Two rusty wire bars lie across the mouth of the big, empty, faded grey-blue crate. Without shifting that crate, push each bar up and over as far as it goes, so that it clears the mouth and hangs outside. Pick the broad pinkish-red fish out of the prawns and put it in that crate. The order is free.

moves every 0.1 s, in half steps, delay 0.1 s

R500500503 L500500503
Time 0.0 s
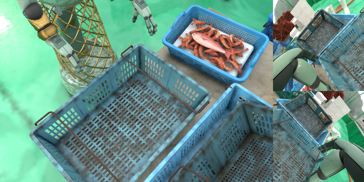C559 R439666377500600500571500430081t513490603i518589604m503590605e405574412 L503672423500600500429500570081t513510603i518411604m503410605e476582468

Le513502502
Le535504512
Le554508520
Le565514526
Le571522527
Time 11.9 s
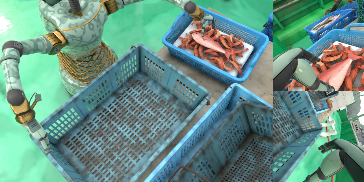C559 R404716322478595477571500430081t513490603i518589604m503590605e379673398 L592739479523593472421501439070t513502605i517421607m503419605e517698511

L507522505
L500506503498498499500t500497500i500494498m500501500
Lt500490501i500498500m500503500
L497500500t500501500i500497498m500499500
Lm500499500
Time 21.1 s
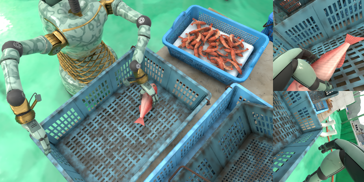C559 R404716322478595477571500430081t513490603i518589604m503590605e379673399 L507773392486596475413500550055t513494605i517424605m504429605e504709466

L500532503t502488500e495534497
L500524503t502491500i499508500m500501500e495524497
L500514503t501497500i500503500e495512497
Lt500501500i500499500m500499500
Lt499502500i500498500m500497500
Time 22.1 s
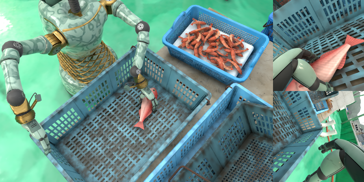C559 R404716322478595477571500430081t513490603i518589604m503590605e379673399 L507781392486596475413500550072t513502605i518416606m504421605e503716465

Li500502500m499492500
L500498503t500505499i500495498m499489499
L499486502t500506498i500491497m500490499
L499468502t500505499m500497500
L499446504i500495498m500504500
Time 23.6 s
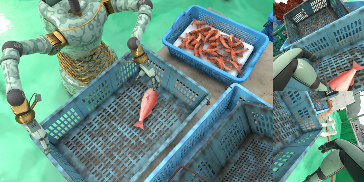C559 R404716322478595477571500430081t513490603i518589604m503590605e379673399 L506732397486596475413500550081t513511603i517414605m503410605e505687476

L500458507
L500480503
hold
hold
hold
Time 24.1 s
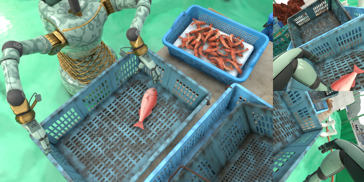C559 R404716322478595477571500430081t513490603i518589604m503590605e379673399 L506725398486596475413500550081t513511603i517414605m503410605e504684476

hold
L500500503
L502500504
hold
hold
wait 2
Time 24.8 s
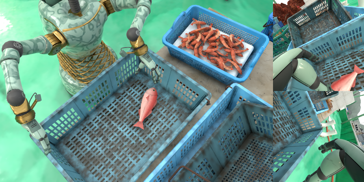C559 R404716322478595477571500430081t513490603i518589604m503590605e379673399 L506725399486596475413500550081t513511603i517414605m503410605e505685477

hold
hold
hold
hold
hold
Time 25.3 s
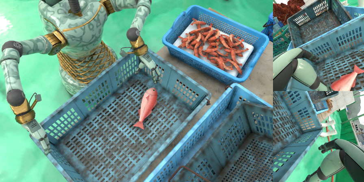C559 R404716322478595477571500430081t513490603i518589604m503590605e379673399 L506725399486596475413500550081t513511603i517414605m503410605e505685477

done
